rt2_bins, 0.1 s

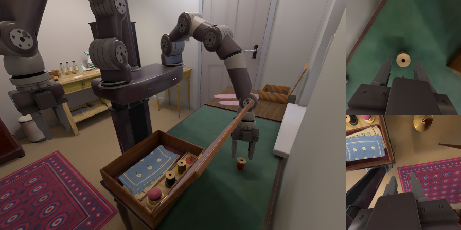R 133 -444 1052, -1 0 -100, 0 -100 0, 34. L 521 21 803, 11 -25 -96, -90 -43 1, 54. Base. Camera 611 -526 1269, -56 69 -47, 80 60 -6

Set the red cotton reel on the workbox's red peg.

0 128 128 128 128 128 128 163 129 126 123 128 128 128 109 128 128 128
